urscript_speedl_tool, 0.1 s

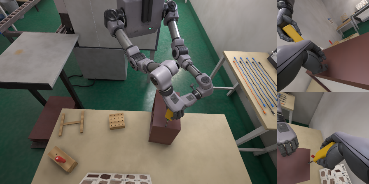R 197 622 362, 0 100 1, 79 0 -62, 35, tips 13 22 124, 23 71 125, 5 72 125, -13 73 121, -32 66 109. L 267 775 471, -42 88 -21, 80 47 38, 15, tips 15 -33 124, 22 -62 125, 5 -62 125, -12 -63 122, -32 -64 110. Base. Camera 1855, 3 79 61, 100 -3 0

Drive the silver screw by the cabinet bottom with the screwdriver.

speedl(in_tool([-0.003, -0.003, 0.005, 0.00, 0.00, 0.00]), a=5) # right
rq_move(203) # right
set_thumb([0.000, 0.000, 0.000]) # right
set_index([0.000, 0.000, 0.000]) # right
set_middle([0.000, 0.000, 0.000]) # right
set_ring([0.000, 0.000, 0.000]) # right
set_little([0.000, 0.000, 0.000]) # right
speedl(in_tool([0.000, 0.000, 0.000, 0.00, 0.00, 0.00]), a=5) # left
rq_move(144) # left
set_thumb([0.000, 0.000, 0.000]) # left
set_index([0.000, 0.000, 0.000]) # left
set_middle([0.000, 0.000, 0.000]) # left
set_ring([0.000, 0.000, 0.000]) # left
set_little([0.000, 0.000, 0.000]) # left
set_base([0.000, 0.000, 0.00])
